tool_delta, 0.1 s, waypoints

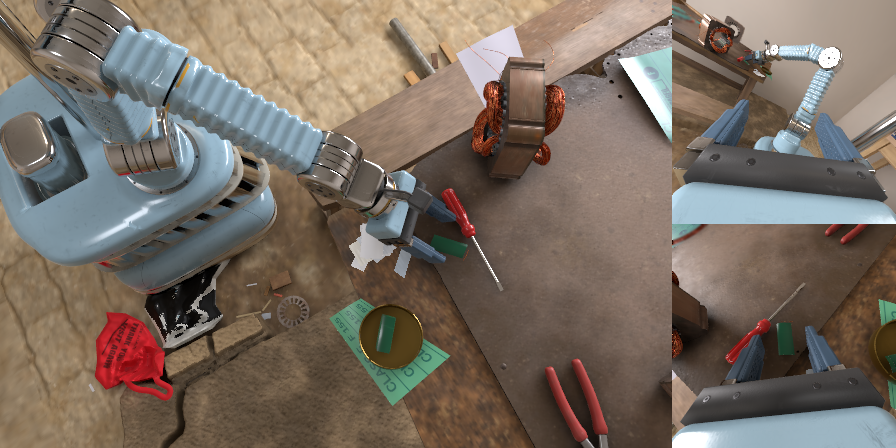R 112 758 258, 71 67 -22, -30 0 -95, 59. L -322 596 871, 33 7 -94, -85 -41 -33, 94. Camera 1465, -6 94 35, 100 6 0

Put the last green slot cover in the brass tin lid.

R500500504500500500475 L500500501500500500500
